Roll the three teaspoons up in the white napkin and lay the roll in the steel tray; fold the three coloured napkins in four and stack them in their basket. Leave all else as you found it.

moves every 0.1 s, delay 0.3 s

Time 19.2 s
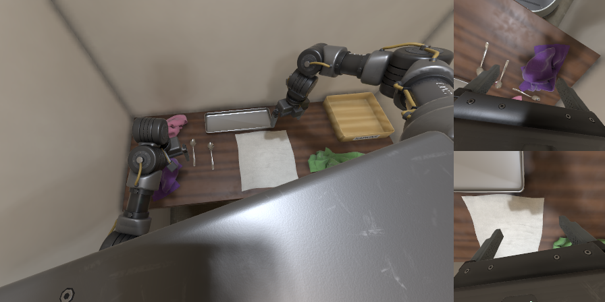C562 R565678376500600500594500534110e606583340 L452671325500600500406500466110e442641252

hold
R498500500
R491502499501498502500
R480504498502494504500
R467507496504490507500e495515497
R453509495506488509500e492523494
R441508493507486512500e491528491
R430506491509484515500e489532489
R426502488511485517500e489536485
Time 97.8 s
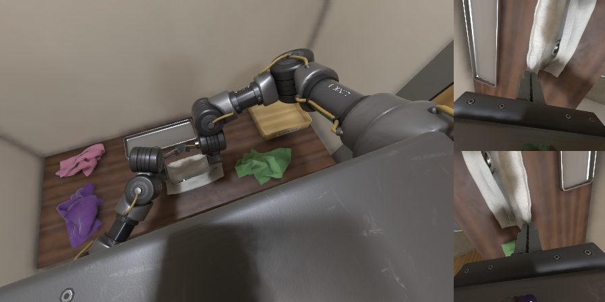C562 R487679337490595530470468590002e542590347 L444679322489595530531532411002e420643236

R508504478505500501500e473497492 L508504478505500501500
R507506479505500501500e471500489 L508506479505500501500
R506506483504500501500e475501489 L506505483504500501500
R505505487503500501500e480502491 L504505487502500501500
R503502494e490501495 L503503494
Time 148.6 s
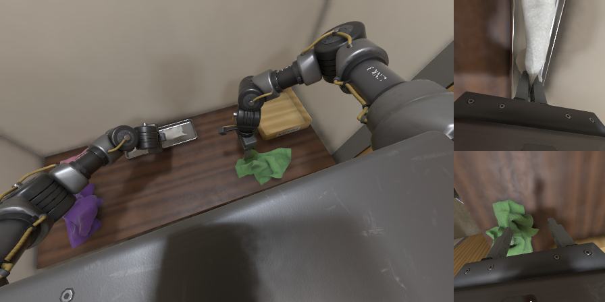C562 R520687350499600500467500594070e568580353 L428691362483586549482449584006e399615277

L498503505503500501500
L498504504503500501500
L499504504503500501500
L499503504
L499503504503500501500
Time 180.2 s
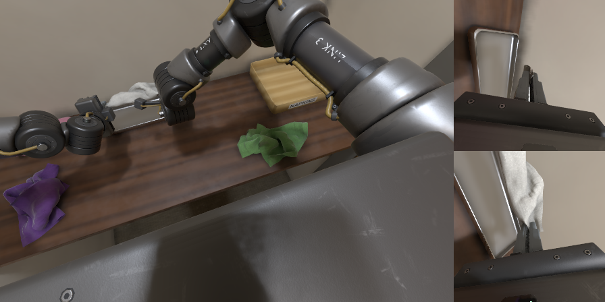C562 R448631377457543579486410541004e519553347 L402632360471544585487410542005e367560280

R500497499509500503500 L500495500509500503500e509538504
R500496499509500503500 L498496500510500503500e510540502
R500497499509500503500 L502497500510500502500e511542500
R501497499508500503500 L507498502509501502500e503558481
R501497499507500503500 L501496501508499503500e494562465
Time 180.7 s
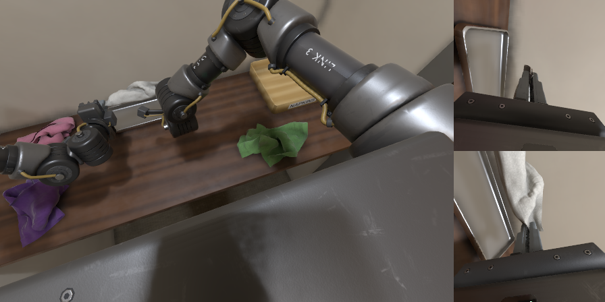C562 R448629376455526585491404525004e516558345 L403630360470529591492404527005e374568284

L493495499e494541471
L493496499504499501500
hold
L501499501
hold
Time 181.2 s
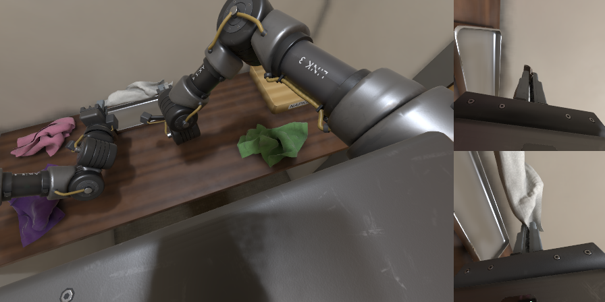C562 R448628376454517587494401516004e515561344 L402628360468518593495402517005e373589275

R500499500
hold
R500500500498500499500 L500501500498500499500
R501501501495500498500 L500502500495500498500e492494494
R501502501491500497500 L501502501491500497500e485489488
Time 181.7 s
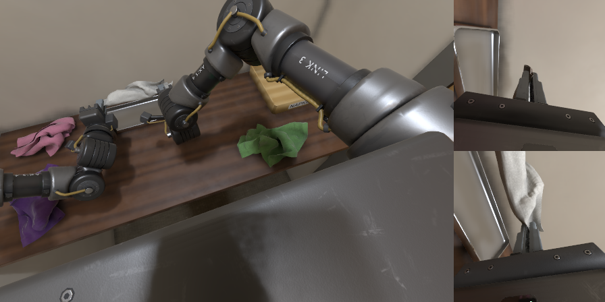C562 R448628376454517587494401516004e514560344 L402628360468517593495402517005e373589275

R501504500487500496500 L501503500487500495500
R500504499486500495500 L501504500486501495500
R501504499487500495500 L501503499487501495500e481489480
R501504499489500496500 L501504498488501496500
R501503500489500497500 L501503498489500496500
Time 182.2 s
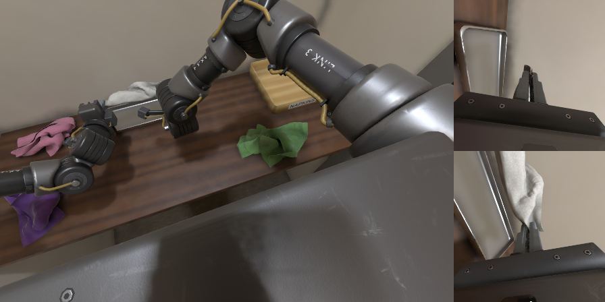C562 R448630376455534583489406532003e517556346 L403630361470534589489406533005e366584269

R501504499489500496500 L501504498489500496500
R501504498489500496500 L500505498488500496500
R501505499488500496500 L500505498487500496500
R501505499486500496500 L500506498486500496500
R502505499485500495500 L500507498485500496500
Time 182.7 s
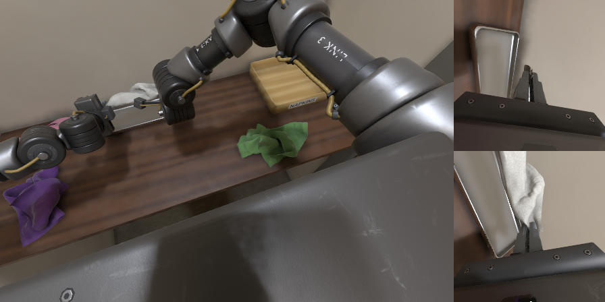C562 R448632376459553574482415550003e521552348 L403632360473553580483415550005e365590262

R503506498485500494500e504492502 L501507497484500495500e517495528
R506507494485500495500 L505508494484500495500e513483530
R512508487485500495500 L511508488484500495500e509474530
R520509481486500495500 L520510481486500496500e505468528
R526509476489500496500 L525509476488500497500e502461525
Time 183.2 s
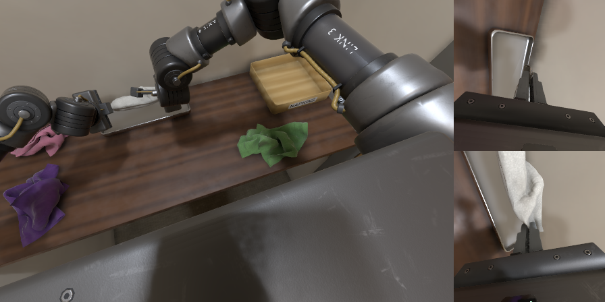C562 R450636374465575556475435571003e525549349 L404636358480575562476434571005e373593271

R528510473491501497500 L528509472490500497500e503460523
R529510471491501497500 L528510470490500497500e506464521
R528511470492500497500 L527512469491500497500e510473519
R528511471493500497500 L527512470492500497500e512480517
R527513470494500497500 L527513469493500498500e512482517
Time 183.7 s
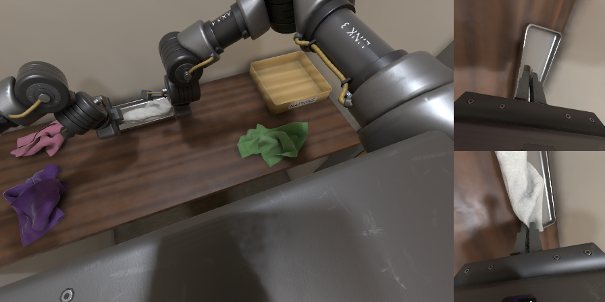C562 R462640362470585543473449582003e532548352 L416640346484586549472449581005e375576284

R525514470494500498500 L525513469494500498500e515481517
R521518469493500498500 L522517468493500498500e513485515
R516522470492500497500 L517522469491500497500e509491510
R511523474491500497500 L511523473491500497500e506492507
R507521480492500497500 L506521480493500497500e504494504
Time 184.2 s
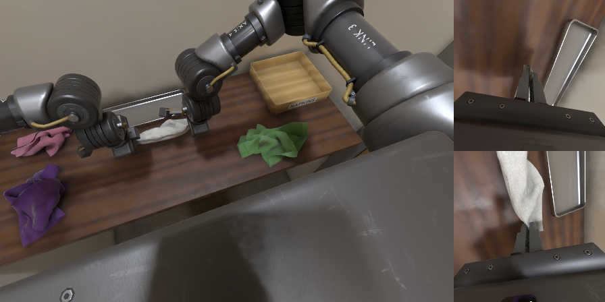C562 R475647347473590533471460587003e537552354 L428647331487591538470459586005e381567292

R504513489495500498500 L504513488495500498500e502496503
R502506494 L502506494e501499501
L501501499e500498501
hold
hold
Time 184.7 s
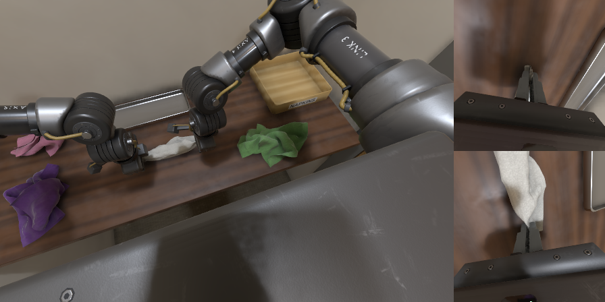C562 R478655338476594523469470590003e537558354 L432656322490595528469470590005e384564294

hold
hold
hold
hold
hold
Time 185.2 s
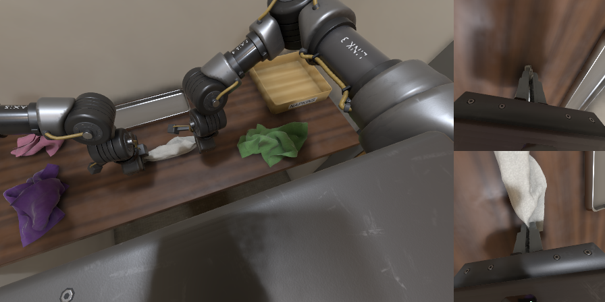C562 R478656338476594523469470590003e537558354 L432656322490595528469470590005e384564294

hold
R500500500
hold
hold
R500503500500500500540 L499502500499500500539
R499505500 L499504500e501498501
Le501498501
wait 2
